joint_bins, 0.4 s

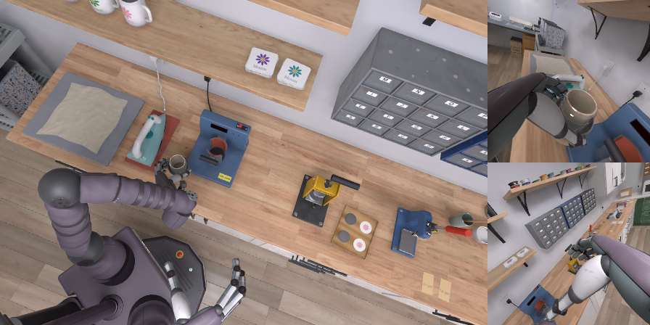R joints -60 -24 9 98 -55 82 112, 351 -116 694, 53 63 -57, 77 -63 1, 114, tips 15 -24 137, 21 109 141, 4 109 141, -13 110 136, -28 111 118. L joints -21 17 2 126 99 -86 22, 482 259 206, 72 37 -59, 46 -89 0, 80, tips 14 7 141, 20 -88 141, 4 -88 140, -13 -86 136, -27 -87 121. Torso joints 588. Camera 380 -126 1302, 28 20 -94, 76 -64 9

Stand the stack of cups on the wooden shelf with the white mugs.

128 128 128 128 128 128 128 255 128 128 128 128 128 128 128 128 128 128 128 128 128 128 128 131 100 128 94 127 128 63 145 128 128 128 128 128 128 128 128 128 128 128 128 128 128 128 128
